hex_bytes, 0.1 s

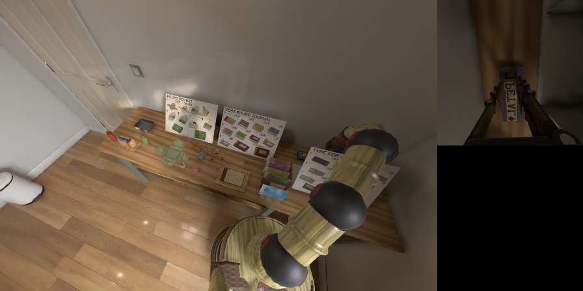R 712 866 529, 3 100 9, -30 9 -95, 29. Base. Camera 928, 0 81 59, 100 0 0

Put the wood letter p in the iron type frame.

7F480681B800800800CE2800800800
